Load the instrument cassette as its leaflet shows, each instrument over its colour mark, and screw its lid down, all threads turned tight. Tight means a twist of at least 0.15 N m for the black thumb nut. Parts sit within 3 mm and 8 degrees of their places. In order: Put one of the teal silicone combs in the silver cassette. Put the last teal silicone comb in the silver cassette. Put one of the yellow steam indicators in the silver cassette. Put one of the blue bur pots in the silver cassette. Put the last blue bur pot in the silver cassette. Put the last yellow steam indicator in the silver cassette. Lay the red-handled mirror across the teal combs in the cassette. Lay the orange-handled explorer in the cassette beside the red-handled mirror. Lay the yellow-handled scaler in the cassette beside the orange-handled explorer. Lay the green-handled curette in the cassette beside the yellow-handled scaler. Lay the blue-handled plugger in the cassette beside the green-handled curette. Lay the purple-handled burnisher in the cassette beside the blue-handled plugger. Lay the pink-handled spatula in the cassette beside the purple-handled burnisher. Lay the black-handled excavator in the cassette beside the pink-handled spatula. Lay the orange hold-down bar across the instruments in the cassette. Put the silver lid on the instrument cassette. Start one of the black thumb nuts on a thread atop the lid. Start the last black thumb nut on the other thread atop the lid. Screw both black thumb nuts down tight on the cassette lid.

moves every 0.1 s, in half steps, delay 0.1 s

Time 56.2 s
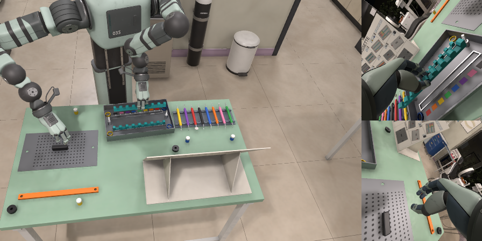C550 R419728410501600500574499433023t513521605i520557605m505557605r492534555e349674470 L486743468501600499478501597008t513470604i520450605m505450605r492464547e516647481

L497540504
L502524504
L500510504
L499502503500498500500
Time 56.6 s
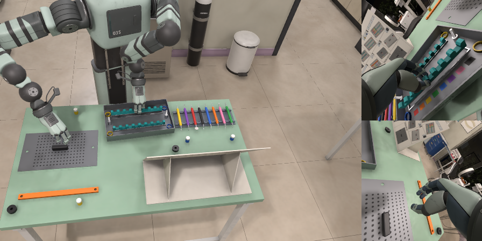C550 R419728410501600500574499433023t513521605i520557605m505557605r492534555e349674469 L484751469501600499477501597008t513470604i520450605m505450605r492464547e511654480

hold
hold
hold
L502500504
